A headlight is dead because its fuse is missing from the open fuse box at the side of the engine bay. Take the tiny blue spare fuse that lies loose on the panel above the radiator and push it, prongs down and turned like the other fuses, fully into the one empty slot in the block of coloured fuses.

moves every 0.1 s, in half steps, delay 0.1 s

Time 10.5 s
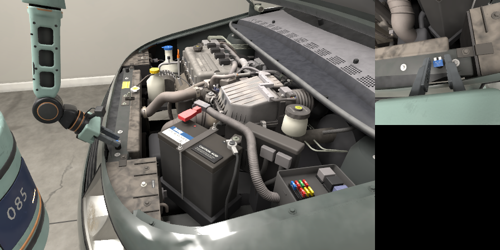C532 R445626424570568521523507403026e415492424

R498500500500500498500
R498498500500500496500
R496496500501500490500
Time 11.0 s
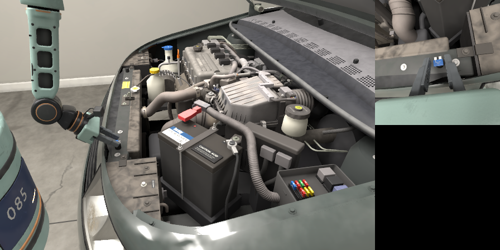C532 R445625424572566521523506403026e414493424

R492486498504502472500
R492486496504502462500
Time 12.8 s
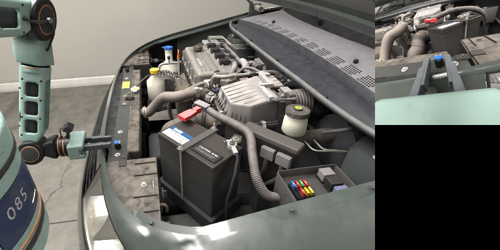C532 R440622423598504521521500402026e399528427

R510500501
R514500501500496500500
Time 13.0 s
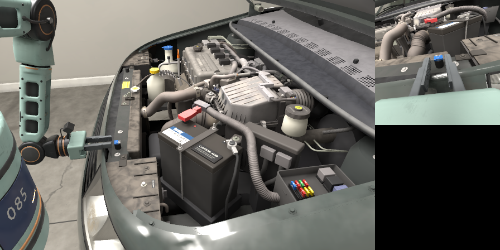C532 R441622424598504521521500402026e400528427

R514502503e498500500
R512500503500496500500e488496501
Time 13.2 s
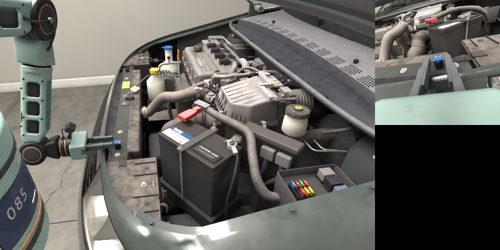C532 R442622424597504522522500403026e400528427

R508500502e488496501
Re492496502
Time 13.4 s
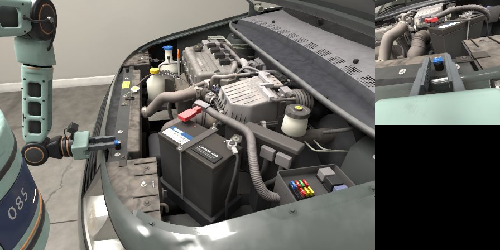C532 R443622424597504523523500403026e399528427

R504500500
R504500500
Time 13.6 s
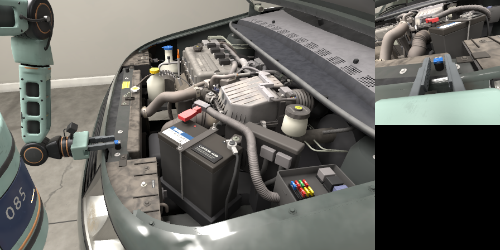C532 R443622424597504524524500403026e398528427

hold
R502498500500500500488
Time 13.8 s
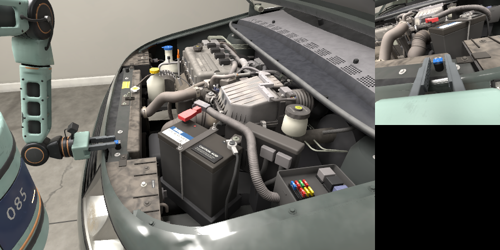C532 R444622424597504524524500403026e398528427

hold
hold
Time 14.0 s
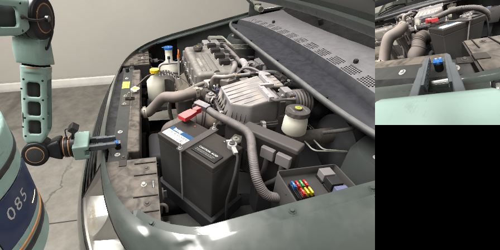C532 R444622424597504524524500403026e398528427

R498500500
hold
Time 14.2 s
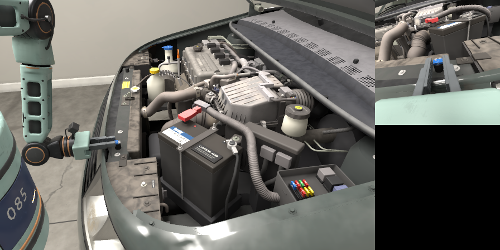C532 R444622424597504524524500403018e398528427

hold
R498500500500500500495
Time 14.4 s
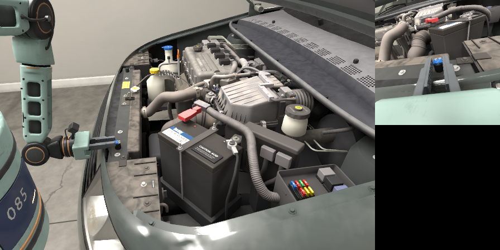C532 R444622424597504524524500403018e398528427

hold
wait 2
R500488500500500504500
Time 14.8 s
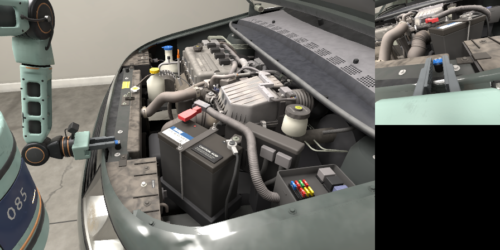C532 R444622424597504524524500403018e398528427

R502476498500500508500
R506456496497500514500
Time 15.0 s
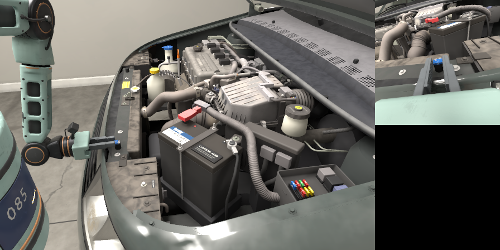C532 R444622424597504524524500403018e398528427

R512442493495500520500
R521432489495502526500
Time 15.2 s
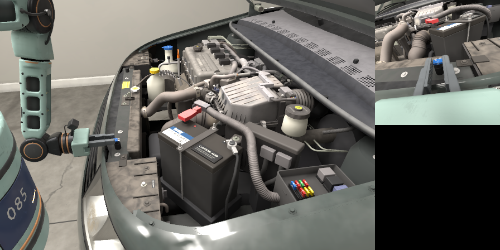C532 R444619424597508524524500403018e399523428

R529430486492502528500
R535434480492502530500
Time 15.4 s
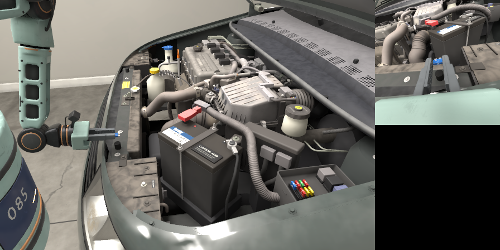C532 R446613423596515524524500403018e403513428

R545438477492502532500
R552442473492502534500
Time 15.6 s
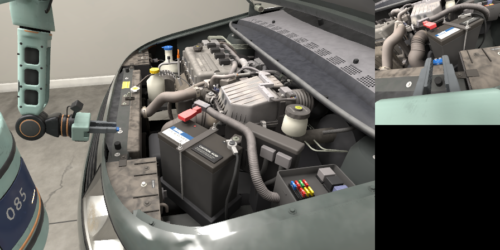C532 R448608422594524523523500403018e407502427

R554446471492502536500
R560450467492502536500
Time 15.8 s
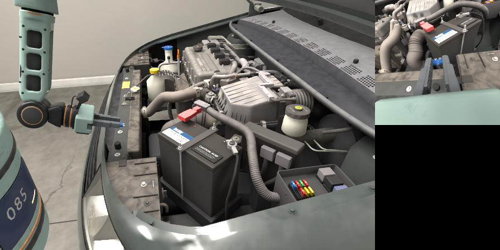C532 R453603420592533521523500403018e413491424

R566454466492502538500
R574460460492502538500
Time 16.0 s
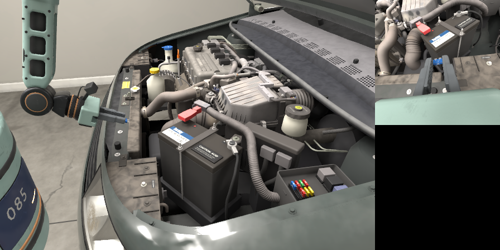C532 R457599417588543520522500402018e420481419

R583466455492504538500
R591472449492504538500
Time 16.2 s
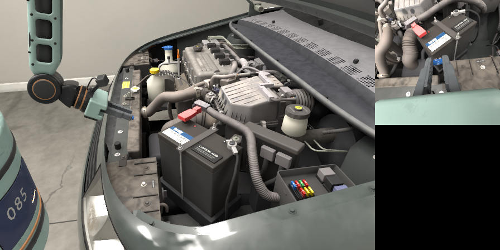C532 R463595414583553518521500402018e428470412

R597476445492504540500
R605482442492502540500
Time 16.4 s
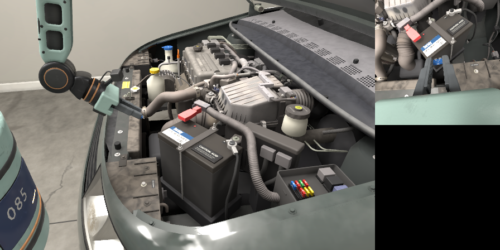C532 R471593410577562516520500402018e435461404

R612488438492502540500
R616494434494502538500
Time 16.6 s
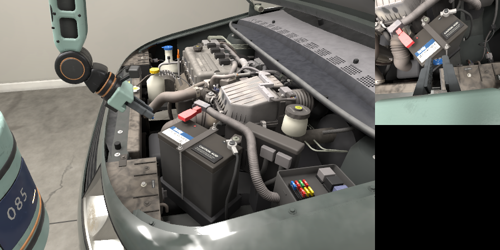C532 R479591405569571514519500402018e442454394

R618498435494502538500
R620502433494502536500
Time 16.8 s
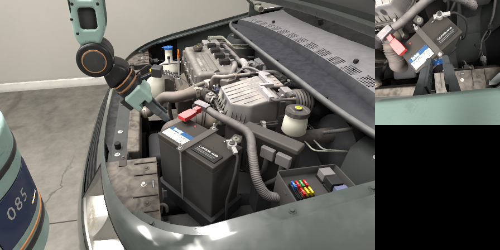C532 R489591400561579512518500402018e448449384

R622502433494502536500e561492411
R624502431494502536500e554506433
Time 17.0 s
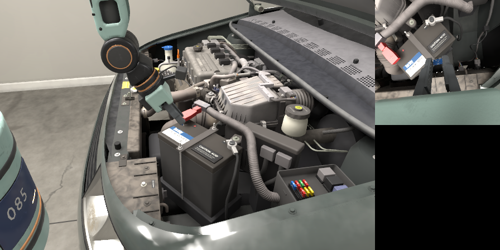C532 R499591394552585510518501402018e453447376

R630500429494502536500
R630502427494502536500
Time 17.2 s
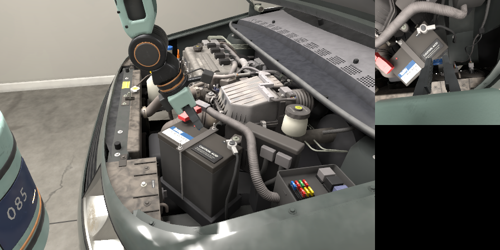C532 R510591388543590508517500401018e458447370

R632502427494504536500e534560528
R632502427494504534500e544578529
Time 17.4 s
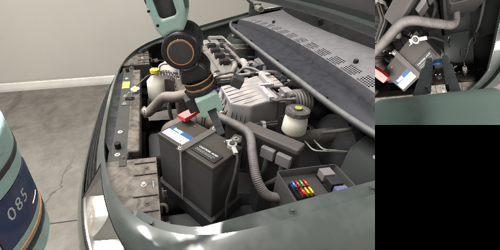C532 R521592382533594506516501401018e461450369

R632504429496502534500e559594513
R628514431494502532500e568610502
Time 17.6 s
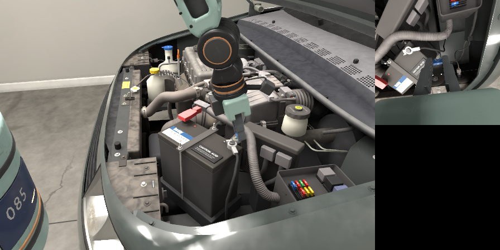C532 R532592376524597504515501401018e464456371

R620522433496502528500e575624490
R603540442497502524500e571628476
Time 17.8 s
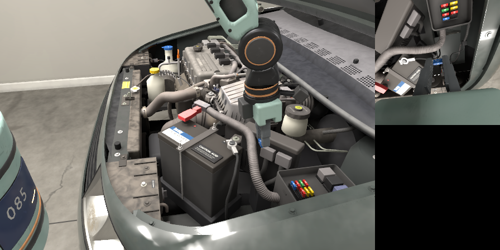C532 R543593370514599503515501401018e470465372

R585558455497502518500
R562574465497502512500
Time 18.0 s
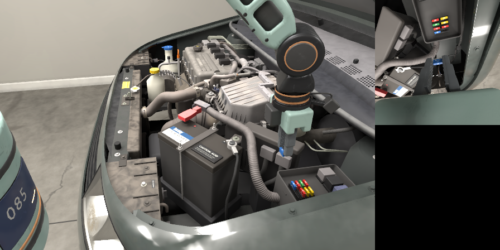C532 R551594366508600502514501401018e476476370

R541582478500500506500
R525578487
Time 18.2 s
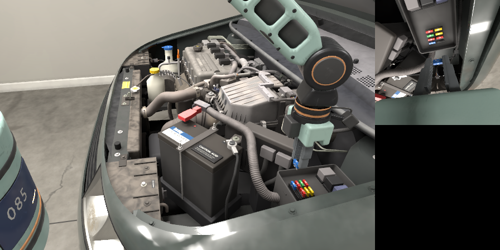C532 R559601361502600500513500401018e481486367

R514570495500500502500
R506550496
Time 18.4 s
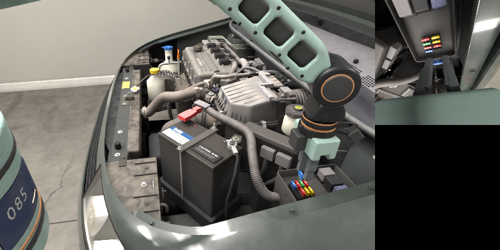C532 R561607360500600500513500401018e484494365

R502534500
hold
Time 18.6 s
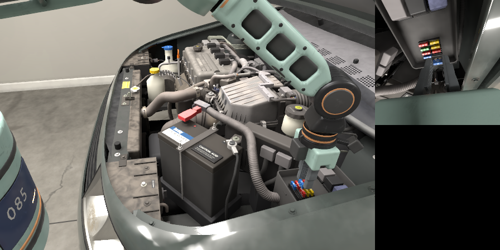C532 R563614360500600500513500401018e485499364

R500506500
hold
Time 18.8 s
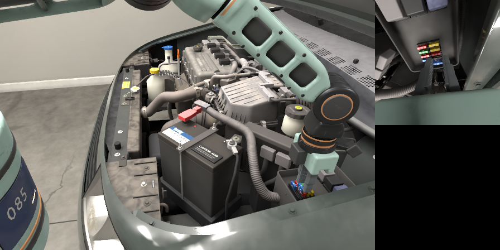C532 R563616360500600500513500401018e486501364

hold
hold
hold
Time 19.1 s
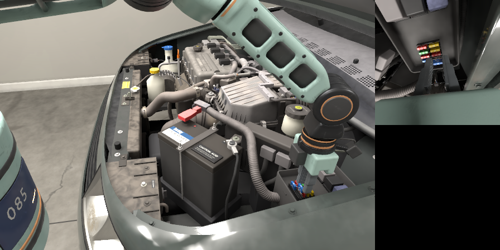C532 R563616360500600500513500401018e486501364

hold
hold
hold
R498498500
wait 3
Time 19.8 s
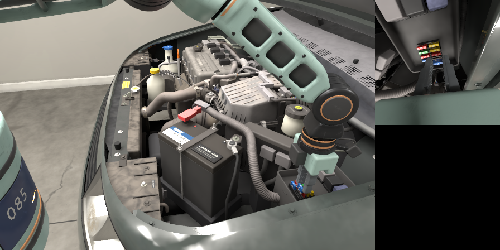C532 R563616360500600500513500401018e486501364

hold
R498504502
R498508502
R498512502
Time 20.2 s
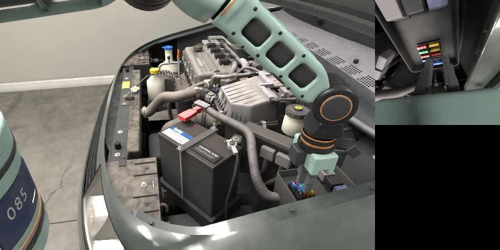C532 R562616360500600500513500401018e486501364

R498512502
R498510500
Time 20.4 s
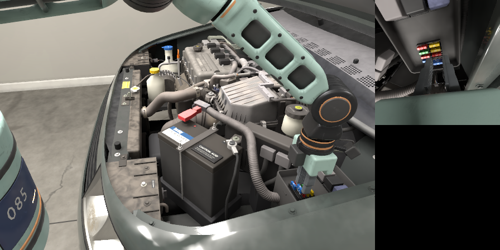C532 R562617360500600500513500401018e486502364

R498508500
hold
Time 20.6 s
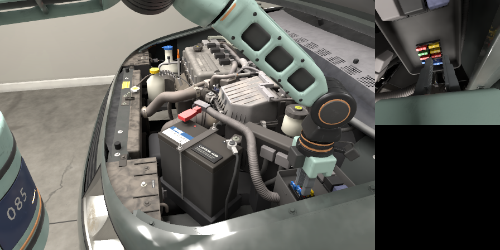C532 R562618360500600500513500401018e486503364

R500506502
R498506502
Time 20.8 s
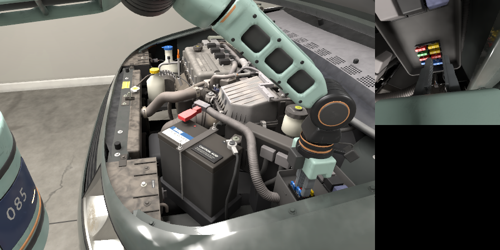C532 R562619360500600500513500401018e486503364

R498510502
R500512502
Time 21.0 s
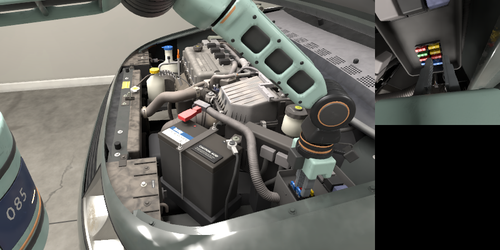C532 R562619360500600500513500401018e486504364

R500514500
R500516498
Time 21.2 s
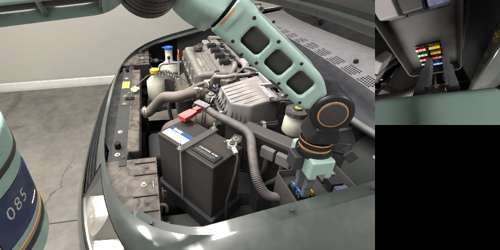C532 R562619360500600500513500401018e486504364

R500500500
hold
